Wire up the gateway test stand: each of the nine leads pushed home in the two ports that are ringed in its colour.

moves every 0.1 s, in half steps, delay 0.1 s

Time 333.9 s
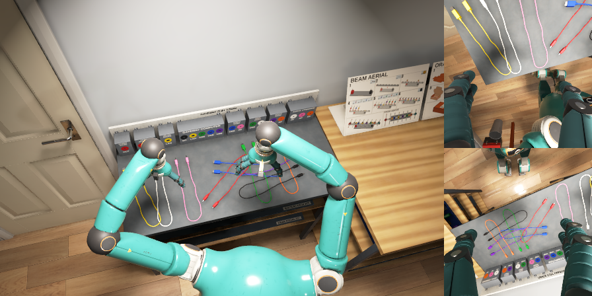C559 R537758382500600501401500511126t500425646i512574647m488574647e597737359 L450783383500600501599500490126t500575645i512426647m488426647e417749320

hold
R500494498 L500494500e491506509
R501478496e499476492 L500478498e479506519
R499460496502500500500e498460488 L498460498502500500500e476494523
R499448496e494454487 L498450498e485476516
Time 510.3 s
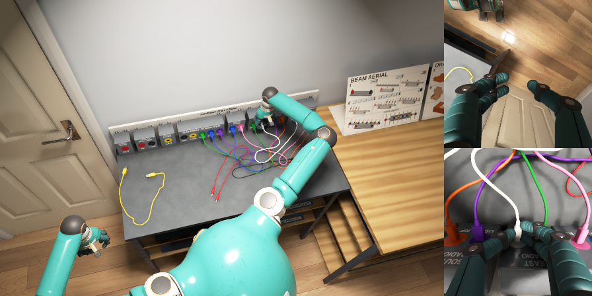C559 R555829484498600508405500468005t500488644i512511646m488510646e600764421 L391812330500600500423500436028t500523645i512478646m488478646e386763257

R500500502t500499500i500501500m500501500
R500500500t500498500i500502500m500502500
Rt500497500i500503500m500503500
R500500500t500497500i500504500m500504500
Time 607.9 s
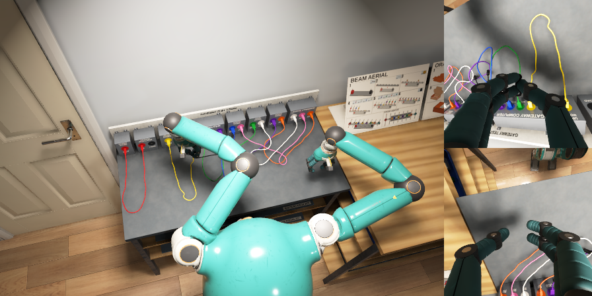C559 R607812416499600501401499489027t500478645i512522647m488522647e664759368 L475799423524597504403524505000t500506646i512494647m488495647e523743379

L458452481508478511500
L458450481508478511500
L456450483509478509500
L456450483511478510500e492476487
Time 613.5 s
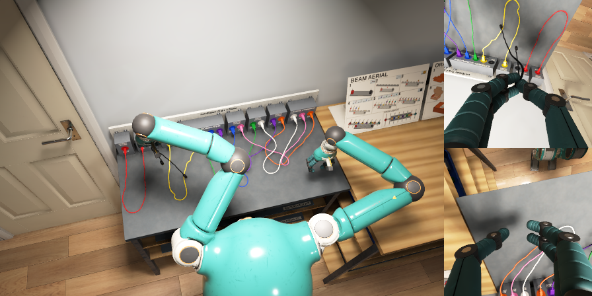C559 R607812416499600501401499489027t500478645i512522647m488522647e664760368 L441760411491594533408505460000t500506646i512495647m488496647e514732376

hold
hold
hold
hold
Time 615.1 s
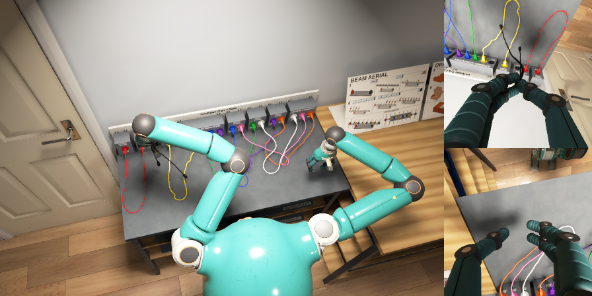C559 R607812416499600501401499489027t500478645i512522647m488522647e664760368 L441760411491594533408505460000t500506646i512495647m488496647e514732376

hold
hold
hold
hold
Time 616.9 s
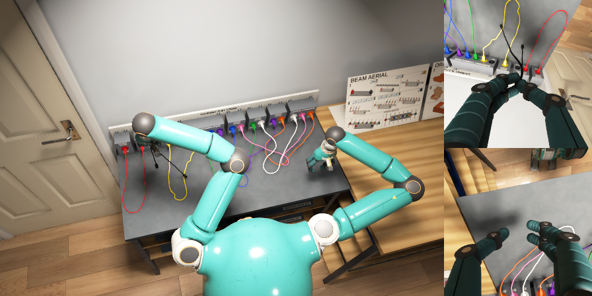C559 R607812416499600501401499489027t500478645i512522647m488522647e664760368 L441759411491594533408505460000t500506646i512495647m488496647e514732376

L498462514506500501500
L496456516508500501500
L496454514508500501500
L498454514508500501500
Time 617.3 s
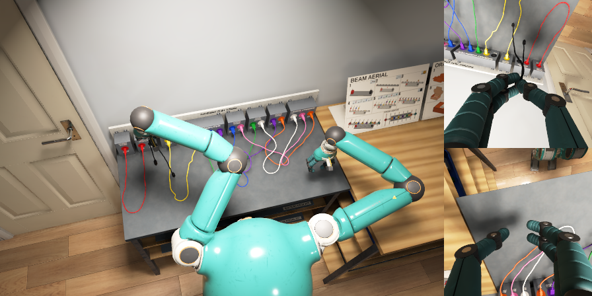C559 R607812416499600501401499489027t500478645i512522647m488522647e664760368 L440751414490592537408506460000t500506646i512495647m488496647e511729375

L496460514508500501500
L496468512506500501500
L499476508
L499484506502500500500
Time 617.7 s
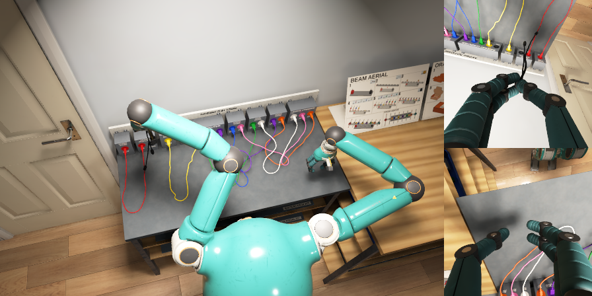C559 R607812416499600501401499489027t500478645i512522647m488522647e664760368 L440743417489590542408508461000t500506646i512495647m488496647e508726374

L500492502
hold
hold
hold
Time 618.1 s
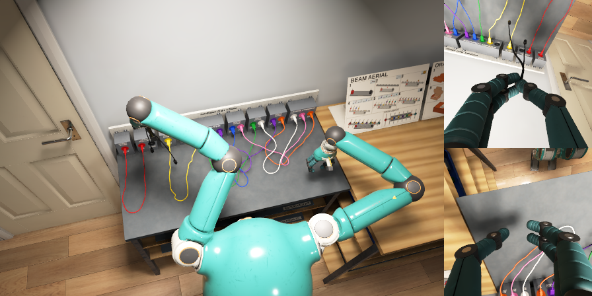C559 R607812416499600501401499489027t500478645i512522647m488522647e664760368 L440740418489590542408508461000t500506646i512495647m488496647e507725374

hold
hold
hold
hold
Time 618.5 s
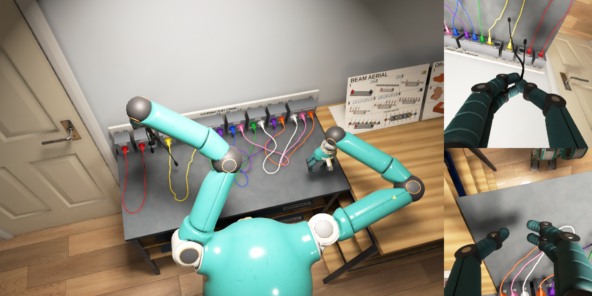C559 R607812416499600501401499489027t500478645i512522647m488522647e664760368 L440740418489590542408508461000t500506646i512495647m488496647e507725374

hold
hold
hold
hold
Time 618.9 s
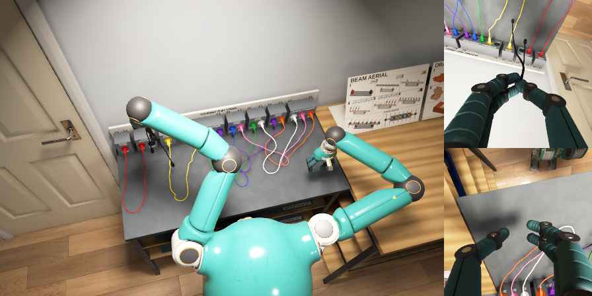C559 R607812416499600501401499489027t500478645i512522647m488522647e664760368 L440740418489590542408508461000t500506646i512495647m488496647e508725374

hold
hold
hold
hold
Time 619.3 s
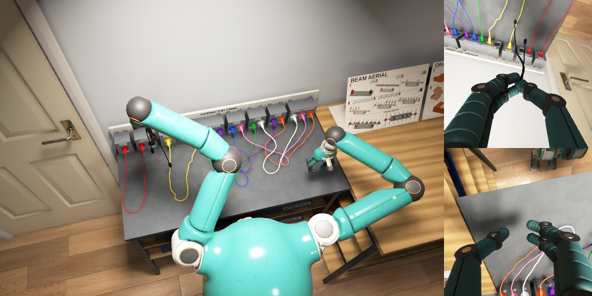C559 R607812416499600501401499489027t500478645i512522647m488522647e664760368 L440740418489590542408508461000t500506646i512495647m488496647e508725374

hold
hold
hold
hold
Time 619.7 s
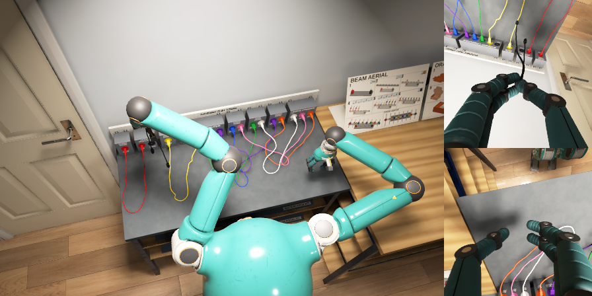C559 R607812416499600501401499489027t500478645i512522647m488522647e664760368 L440740418489590542408508461000t500506646i512495647m488496647e508725374

hold
hold
hold
hold
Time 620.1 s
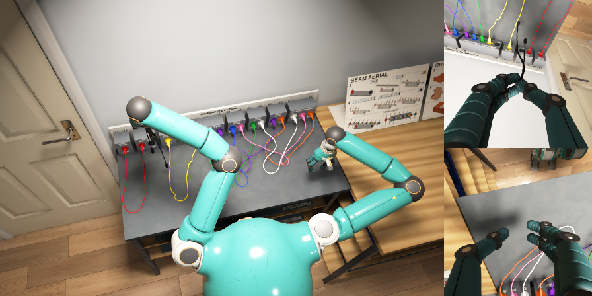C559 R607812416499600501401499489027t500478645i512522647m488522647e664760368 L440740418489590542408508461000t500506646i512495647m488496647e508725374

hold
hold
hold
hold
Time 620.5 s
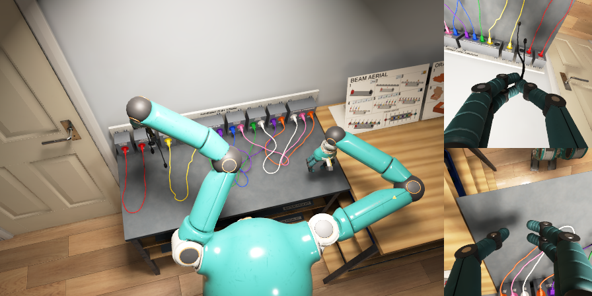C559 R607812416499600501401499489027t500478645i512522647m488522647e664760368 L440740418489590542408508461000t500506646i512495647m488496647e508725374

hold
hold
hold
hold
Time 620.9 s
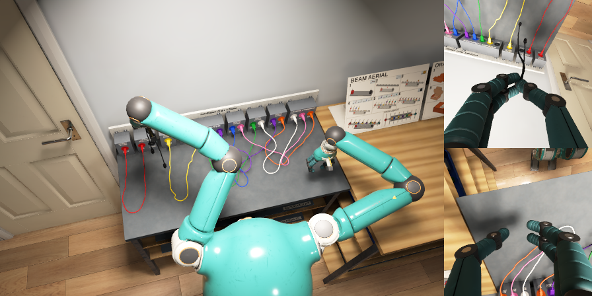C559 R607812416499600501401499489027t500478645i512522647m488522647e664760368 L440740418489590542408508461000t500506646i512495647m488496647e508725374

hold
hold
hold
hold
